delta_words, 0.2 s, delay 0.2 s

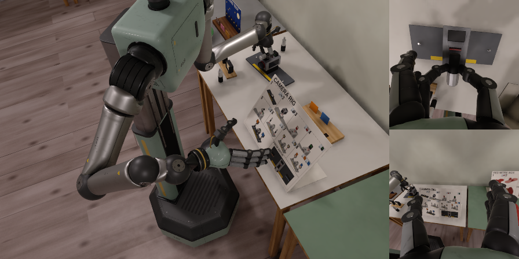R 65 772 545, 83 23 50, 52 0 -86, 126, tips 0 -75 145, 23 74 147, 0 74 147, -23 74 147. L 248 1170 1362, 13 99 9, 50 2 -87, 14, tips 0 16 144, 23 -78 145, 0 -16 146, -23 -78 145. Base. Camera 2082, -9 79 61, 99 11 0

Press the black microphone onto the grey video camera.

R left 1 tipaway 0 L up 2 tipaway 0 close 1t500501500i500500500m500499500r500500500 B500500500
